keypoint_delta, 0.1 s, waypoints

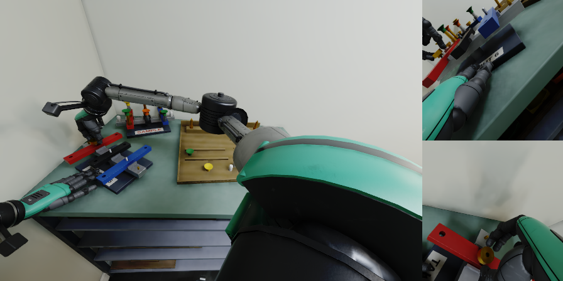R -393 342 424, 0 100 0, -89 0 45, 30, tips 15 24 124, 23 69 125, 6 70 125, -10 40 66, -21 39 60. L -381 477 246, 5 96 28, -26 28 -92, 33, tips 56 -104 74, 27 -147 93, 4 -158 97, -18 -148 94, -40 -121 88. Base. Head -55 31. Camera 1304, 6 58 81, 99 -11 0

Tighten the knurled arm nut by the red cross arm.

R497501501497500502505501498t500500500i500500500m500500500r500500500l500500500 L498518502503498494495513466t500500500i500511512m499521520r501508509l499498497 B500500500 E501500
